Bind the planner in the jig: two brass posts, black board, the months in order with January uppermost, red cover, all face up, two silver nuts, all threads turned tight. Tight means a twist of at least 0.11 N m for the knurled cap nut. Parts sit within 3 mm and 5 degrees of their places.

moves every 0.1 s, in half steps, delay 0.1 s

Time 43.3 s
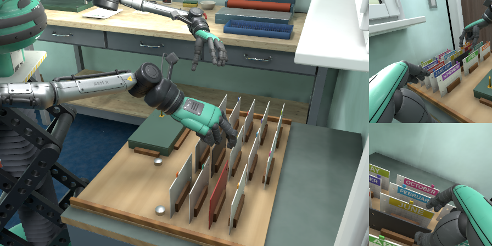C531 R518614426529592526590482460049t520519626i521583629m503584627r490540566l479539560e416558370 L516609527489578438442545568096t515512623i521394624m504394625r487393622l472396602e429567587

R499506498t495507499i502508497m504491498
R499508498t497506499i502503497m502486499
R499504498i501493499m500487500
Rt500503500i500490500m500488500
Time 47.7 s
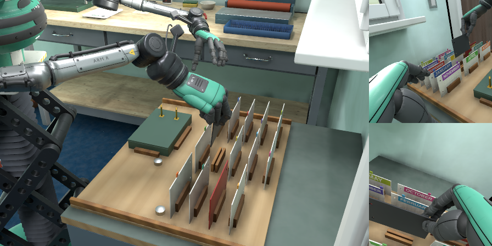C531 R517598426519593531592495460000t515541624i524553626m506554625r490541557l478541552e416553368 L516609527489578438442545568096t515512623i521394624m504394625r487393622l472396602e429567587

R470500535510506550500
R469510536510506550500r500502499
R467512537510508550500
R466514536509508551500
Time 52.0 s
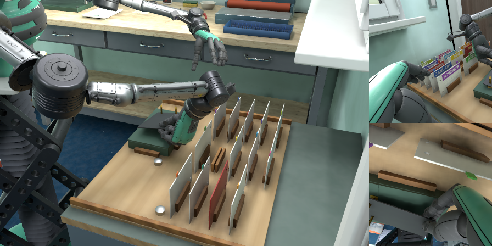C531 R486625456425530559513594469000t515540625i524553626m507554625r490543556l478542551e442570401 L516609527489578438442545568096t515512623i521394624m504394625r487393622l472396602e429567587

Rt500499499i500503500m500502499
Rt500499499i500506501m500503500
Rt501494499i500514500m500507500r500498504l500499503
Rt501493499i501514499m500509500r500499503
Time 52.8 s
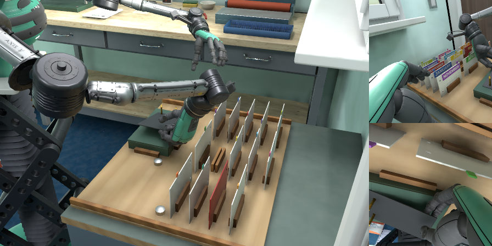C531 R486625457425531559514594469016t515531624i524564625m506561624r490541562l478539556e442569401 L516609527489578438442546568096t515512623i521394624m504394625r487393622l472396602e429567587

R500498496500500496500m500507502r500500502
R498496497500500496500i500499500l501500501
R494496487498502494500r500500502l501500501
R488496474496500490500m500501500
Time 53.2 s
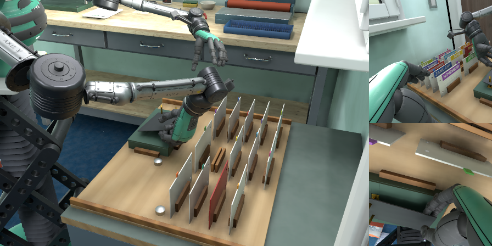C531 R486624456426533558516593468017t515532624i524562625m506567626r490541565l478539558e442569399 L516609527488578438442545568096t515512623i521394624m504394625r487393622l472396602e429567587

R486496466495500489500m500496500
R487492464496500486500m500493499
R491480470494498480500
R497460483491496468500e474468450
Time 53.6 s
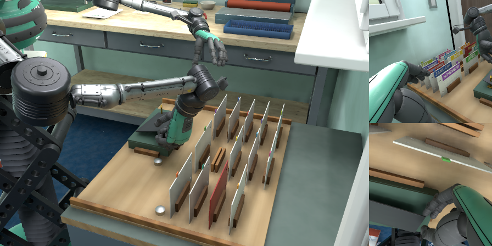C531 R484624449429541557524590465016t515532624i524562625m506565626r490541566l479539559e436568391 L516609527489578438442545568096t515512623i521394624m504394625r487393622l472396602e429567587

R504444495491494459500e474460450
R513438499489494453500
R537450503487494449500
R570466510487494449500
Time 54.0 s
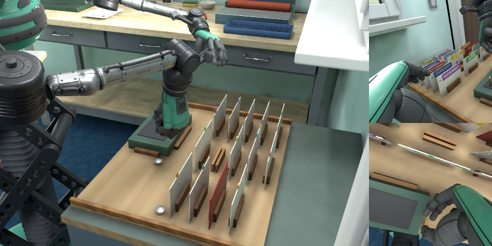C531 R485614447443565551550576459014t515532624i524561625m506562625r490541566l479539559e431560381 L516609527489578438442545568096t515512623i521394624m504394625r487393622l472396602e429567587

R598480516489494453500
R613490521490494454500
R618494522490494454500
R618496522489496453500e537500543
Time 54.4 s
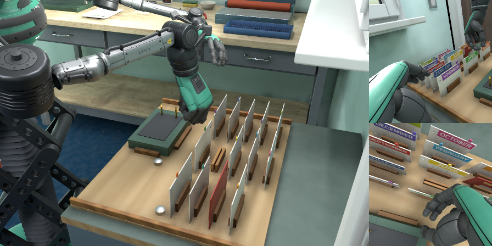C531 R506609449469585542576549456014t515532624i524561625m506562625r490541566l479539559e435559384 L516609527489578438442545568096t515512623i521394624m504394625r487393622l472396602e429567587

R617496521489496453500
R619498520489496453500
R614504520489496453500
R606512518489496453500
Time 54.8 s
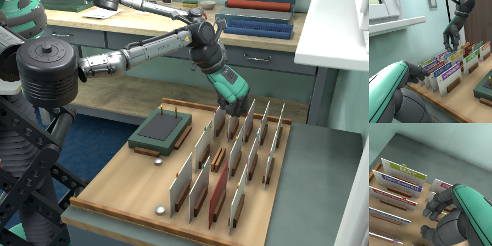C531 R532608453498594533589517457014t515532624i524561625m506562625r490541566l479539559e443560394 L516609527489578438442545568096t515512623i521394624m504394625r487393622l472396602e429567587

R581524513489496460500
R548536505492498469500e505518523
R519534500496498479500
R505520497
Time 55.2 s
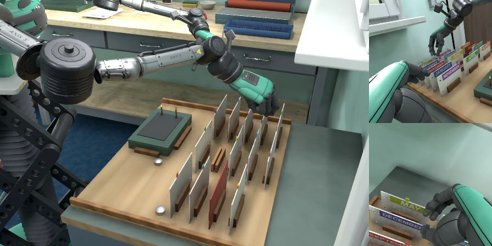C531 R551612456524593527591488460014t515532624i524561625m506562625r490541566l479539559e447563403 L516609527489578438442545568096t515512623i521394624m504394625r487393622l472396602e429567587

hold
R500502500
hold
hold
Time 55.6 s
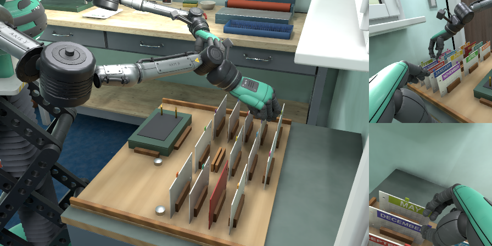C531 R552615455528592526590484461014t515532624i524561625m506562625r490541566l479539559e446564403 L516609527489578438442545568096t515512623i521394624m504394625r487393622l472396602e429567587

hold
R500514500
R498530501
R498534501
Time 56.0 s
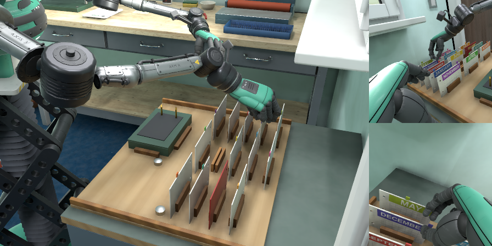C531 R552617455528592526590484460014t515532624i524561625m506562625r490541566l479539559e446565403 L516609527489578438442545568096t515512623i521394624m504394625r487393622l472396602e429567587

R500528500
R500516500499502498500
R499506498
R499500498500500500500
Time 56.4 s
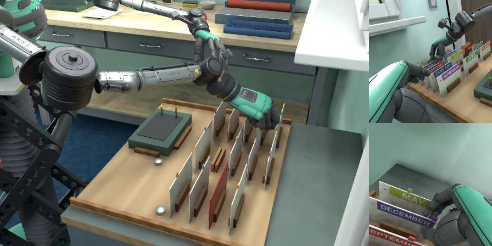C531 R552622456529592525590483460014t515532624i524561625m506562625r490541566l479539559e446567405 L516609527489578438442545568096t515512623i521394624m504394625r487393622l472396602e429567587

R499498498
R500498500
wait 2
Rt500503500i500495500m500495500
hold
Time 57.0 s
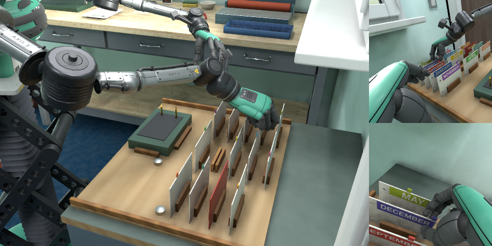C531 R552622455528592526590483460014t515532624i524561625m506562625r490541566l479539559e446568405 L516609527489578438442545568096t515512623i521394624m504394625r487393622l472396602e429567587

Rt500503500i500494500m500495500
Rt500503500i500494500m500495500
Rt500503500i500494500m500495500
Rt500504500m500495500
